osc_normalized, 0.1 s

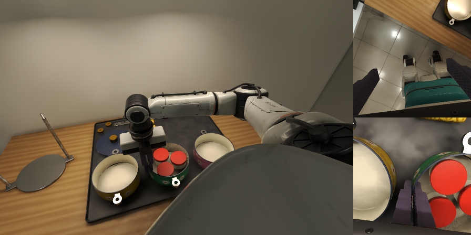R 417 -289 38, 0 0 -100, -58 -81 0, 5. L 333 69 469, 0 0 -100, 0 -100 0, 128. Base. Head -53 39. Camera 122 -68 556, 47 -62 -63, -79 -61 0

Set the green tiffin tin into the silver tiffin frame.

[0.000, 0.000, 0.000, 0.000, 0.000, 0.000, 1.00, 0.000, 0.000, 0.000, 0.000, 0.000, 0.000, -1.00, 0.000, 0.000, 0.000, 0.000, 0.000]
